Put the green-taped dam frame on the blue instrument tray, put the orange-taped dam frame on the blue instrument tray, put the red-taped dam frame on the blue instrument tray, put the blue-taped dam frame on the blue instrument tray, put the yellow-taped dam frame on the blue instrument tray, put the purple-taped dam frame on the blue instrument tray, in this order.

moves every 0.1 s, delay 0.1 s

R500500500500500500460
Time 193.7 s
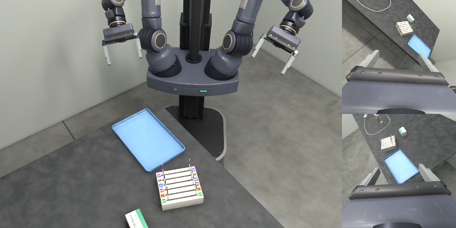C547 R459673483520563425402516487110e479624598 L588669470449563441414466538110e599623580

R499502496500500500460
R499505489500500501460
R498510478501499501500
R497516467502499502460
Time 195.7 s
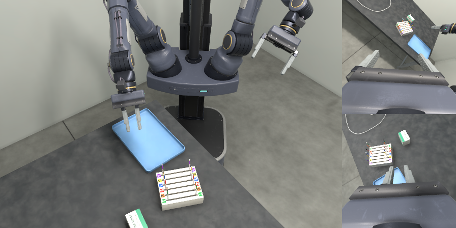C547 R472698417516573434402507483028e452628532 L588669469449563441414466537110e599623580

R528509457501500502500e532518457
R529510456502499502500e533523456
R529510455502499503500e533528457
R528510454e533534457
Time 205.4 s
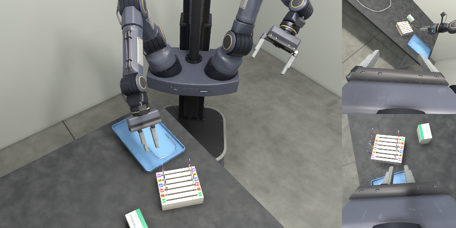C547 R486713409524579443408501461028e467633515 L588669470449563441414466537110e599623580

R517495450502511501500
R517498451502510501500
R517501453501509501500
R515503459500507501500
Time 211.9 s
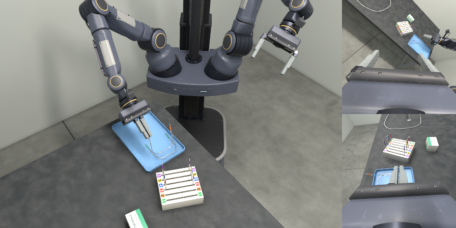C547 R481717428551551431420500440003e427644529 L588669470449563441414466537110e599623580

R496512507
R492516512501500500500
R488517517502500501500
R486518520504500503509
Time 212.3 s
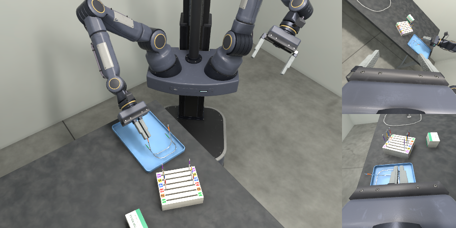C547 R479722431551551431420500440004e424647530 L588669470449563441414466538110e599623580

R485521521506500505509
R487523519508500506509
R489525517509500507500
R491527514510500508500
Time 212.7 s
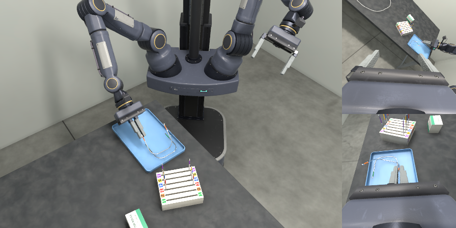C547 R473731439547561436420500441005e424645532 L588669470449563441414466537110e599623580

R493526511510500508500
R495521508508500507500
R496514505506500505511
R498507503
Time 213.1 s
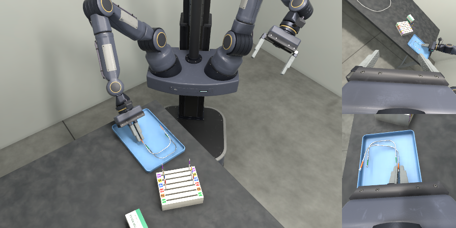C547 R471741443541572444420500440012e432641527 L588669469449563441414466537110e599623580

R499503502502500501500
hold
hold
hold
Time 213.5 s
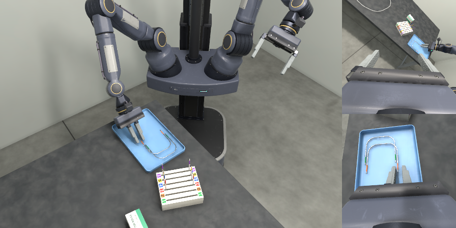C547 R470743443540574446420500440016e435641525 L588669470449563441414466537110e599623580

R501491501
R501482500500501500512
R502470496
R505463491501503501500
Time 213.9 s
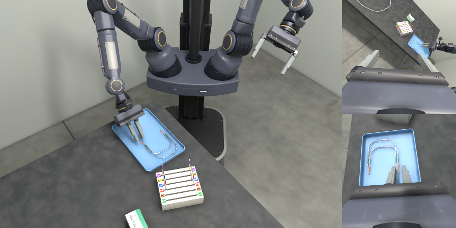C547 R470738443540574446419501441017e437638527 L588669470449563441414466537110e599623580

R509459481503506502500
R514461470504508502500
R517466462504510502500
R518472460505511502500
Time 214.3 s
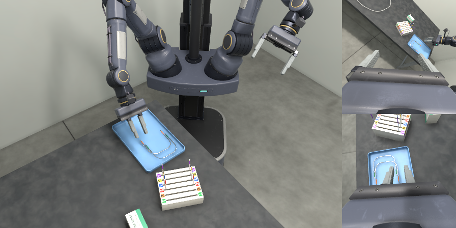C547 R474722433534577446415501448028e451630528 L588669470449563441414466537110e599623580

R520477458505511503500
R521481455505511503500
R521487455505510502500
R521490453504511502500
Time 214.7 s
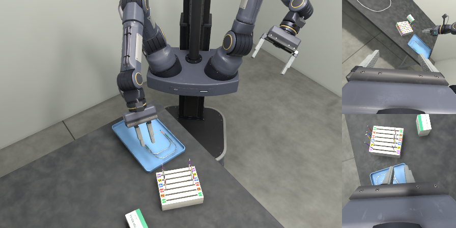C547 R482714415522583448408501462028e469631518 L588669470449563441414466537110e599623580

R521495453504511502500
R522498453504510502500
R520501457503508502500
R518503461502507502500
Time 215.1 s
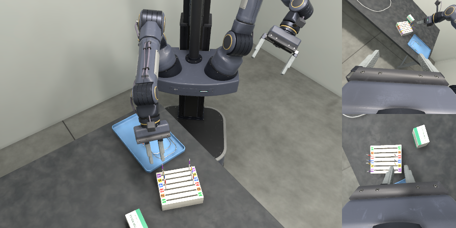C547 R491712395513587452403501476028e484644502 L588669469449563441414466537110e599623580

R514504471501505501500
R509505482
R503502491
R501500497
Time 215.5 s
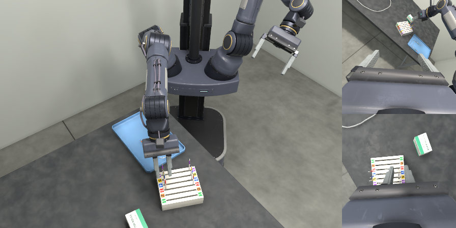C547 R496714384509588453402500481028e489661491 L588669470449563441414466537110e599623580

R500499500500500500500
hold
hold
hold
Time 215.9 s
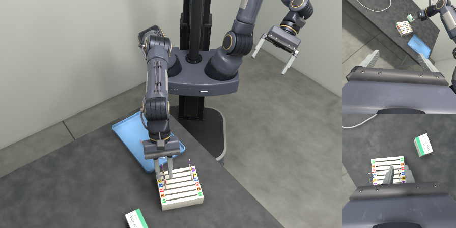C547 R496715384509588453402500481028e489663489 L588669470449563441414466537110e599623580

hold
hold
R499498501
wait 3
R499507501
R499514501
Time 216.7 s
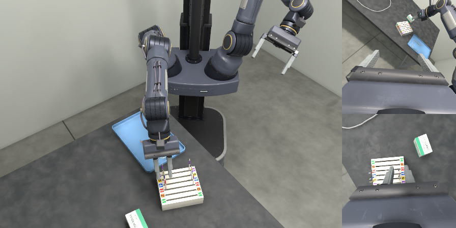C547 R496714383509588453402500481028e489663489 L588669470449563441414466537110e599623580

R500517501
R500514501500500500472
R500509501
R499505501
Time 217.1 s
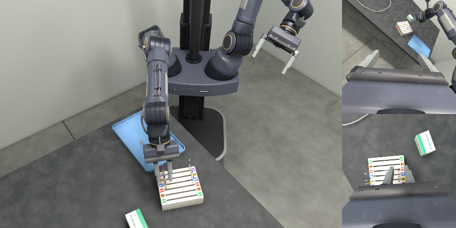C547 R496720383509588453402500481028e490663489 L588669470449563441414466537110e599623580

hold
hold
hold
hold
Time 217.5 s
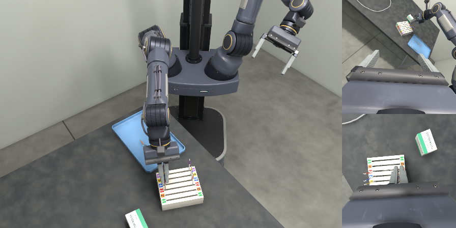C547 R496722383509588453402500481004e490664489 L588669470449563441414466537110e599623580

R499500501500500500500
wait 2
R499491502
R499481502
R500465502499500500500
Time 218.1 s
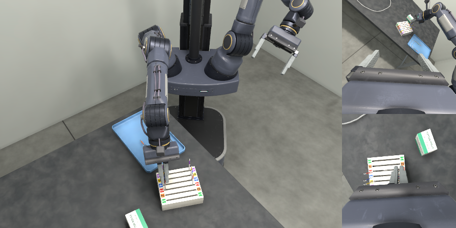C547 R496721384509588454402501481004e489663489 L588669469449563441414466537110e599623580

R500456502498500500500
R499446502496500499500
R498444504494499498500
R494449513493498498500
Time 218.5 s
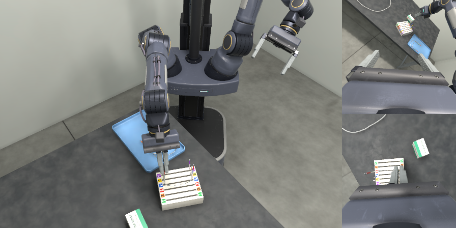C547 R496704384509587451402500481003e488660491 L588669470449563441414466537110e599623580

R489459523492496497500
R485477532492494497500
R482495537493492497500
R481508540494491497500
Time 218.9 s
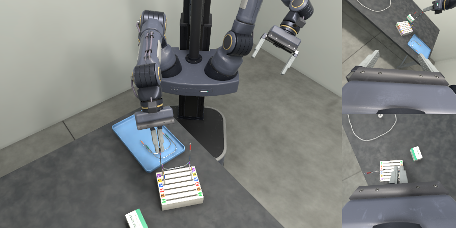C547 R492688392515580442403501476003e484642504 L588669470449563441414466538110e599623580

R479515544494490496500
R479521546493490496500
R479526545492489496500
R481532543492489497500
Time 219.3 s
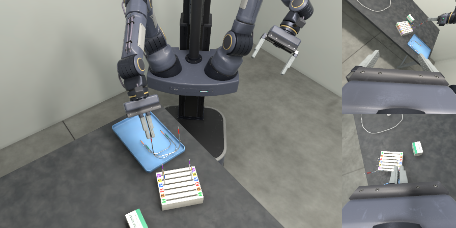C547 R484693409527573437407502463003e470629521 L588669470449563441414466538110e599623580

R482535541493489497500
R484536537493489497500
R486536533493490497500
R488532527494491497500
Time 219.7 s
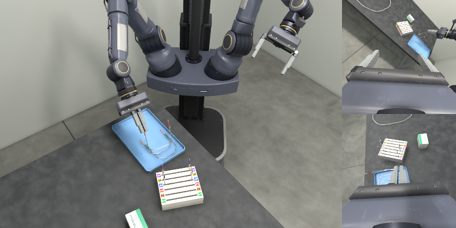C547 R477707426540564434414501449003e450629531 L588669470449563441414466538110e599623580

R492525519495493498500
R495516512497496499500
R498508506498498499500
R500502503
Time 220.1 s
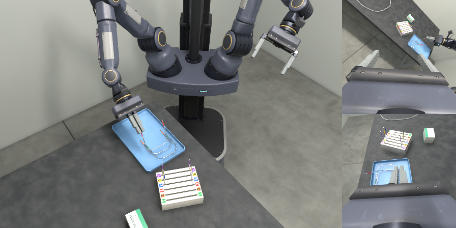C547 R474718434548558434419500441003e438634533 L588669469449563441414466538110e599623580

hold
hold
R498507504500500501509e493505499
R496515507501500501500
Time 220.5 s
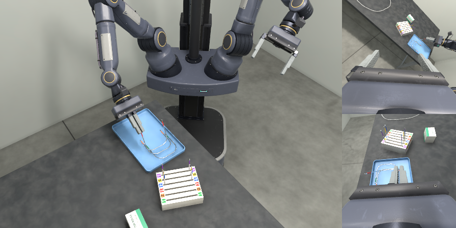C547 R474719434549557434420500441003e437635533 L588669470449563441414466538110e599623580

R491520513502500501500
R488520517503500502500
R486523520505500504509
R486526519508500506509
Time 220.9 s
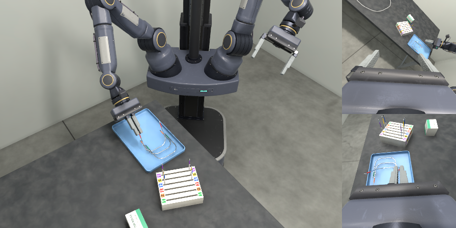C547 R470726439548560435420500441005e433637533 L588669470449563441414466537110e599623580

R488528516510500508509
R490529514510500508500
R494524510508500507509
R496516506506500505511
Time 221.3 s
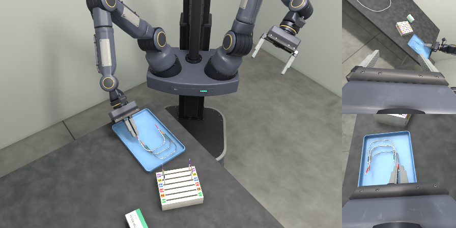C547 R465738445542571444420500440005e436637530 L588669470449563441414466537110e599623580

R498508503504500503500
R499503502
hold
hold
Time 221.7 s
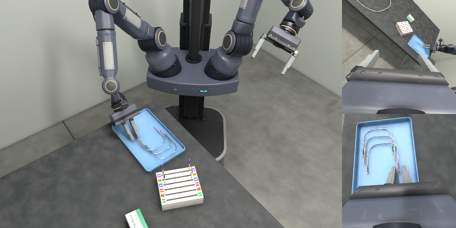C547 R464743447538577448420500440016e438637527 L588669469449563441414466537110e599623580

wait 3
R501499501
hold
R501499500
hold
hold
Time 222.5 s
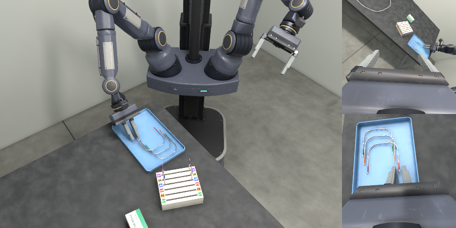C547 R465743447538577448420500440016e439637527 L588669470449563441414466537110e599623580

hold
R500492501
R501482500500500500512
R503469496501501501500
R506462491502503501500
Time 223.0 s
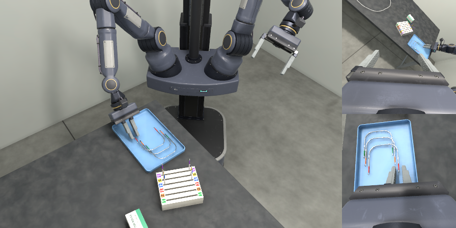C547 R465739447538577448420500440016e440635528 L588669470449563441414466537110e599623580

R512460481503506502500
R516463471504508502500
R521466463505510503500
R522471460506511503500
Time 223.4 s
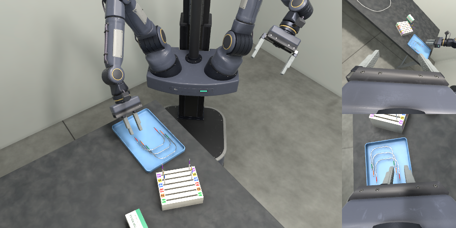C547 R469724439533580449416500446028e453628530 L588669470449563441414466537110e599623580

R524477457506511503500
R524483457506511502500
R526487454505511502500
R525491454505510503500
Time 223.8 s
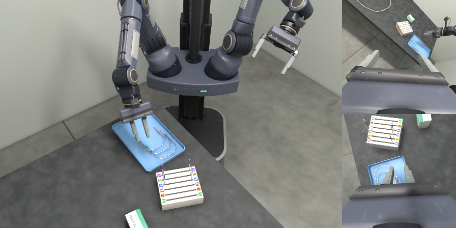C547 R478714421522585452408501460028e470630519 L588669470449563441414466537110e599623580

R525496455505510503500
R525499455505510502500
R524501457504509502500
R521503461503507502500
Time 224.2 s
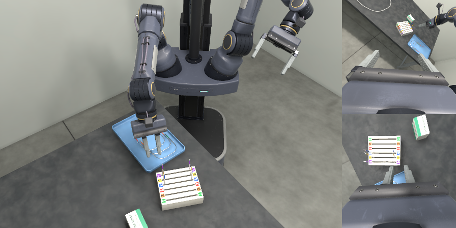C547 R488712402512590457404501474028e485643503 L588669470449563441414466537110e599623580

R516505471501504501500
R510505482500502500500
R505501492
R502500496
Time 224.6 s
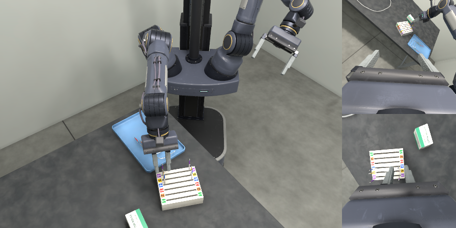C547 R495715389508591460402500480028e490660491 L588669469449563441414466537110e599623580

hold
hold
hold
hold
hold
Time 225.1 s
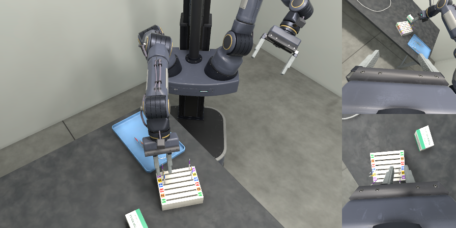C547 R496715388508591460402500480028e490662490 L588669470449563441414466537110e599623580

hold
R499499502
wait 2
R499499501
hold
R499503501
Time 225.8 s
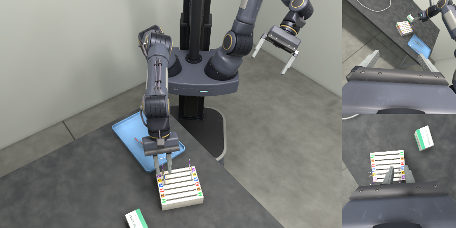C547 R495715388508591460402500480028e490661490 L588669470449563441414466537110e599623580

R499509501
R499514501
R499515501500501500500
R500511501500501500472
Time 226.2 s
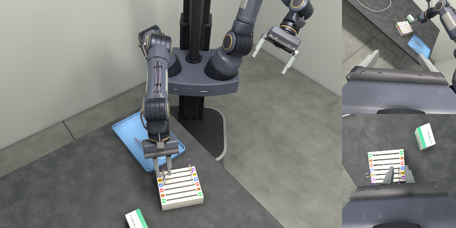C547 R495719388508591460402500481028e490661490 L588669470449563441414466537110e599623580

R500506501
hold
hold
hold
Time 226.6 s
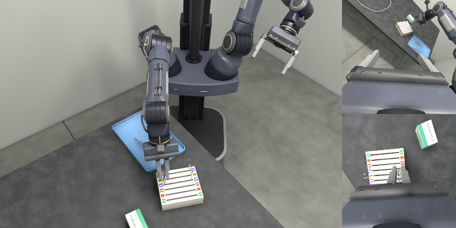C547 R495722388507591460402500481006e491662490 L588669470449563441414466537110e599623580

hold
hold
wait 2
R499491501
R499481501
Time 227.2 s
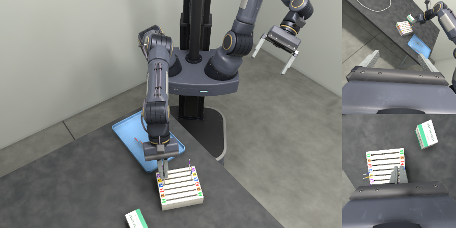C547 R495722388508591460402500481004e491662490 L588669470449563441414466537110e599623580

R499467502499500500500
R499457502
R499448502496500499500
R498445504494499499500
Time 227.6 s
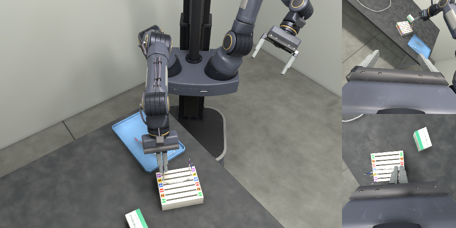C547 R495710388508591459402500481003e490660491 L588669470449563441414466537110e599623580

R493452512493497498500
R488464521492496497500
R483480529492494496500
R480496535493492497500
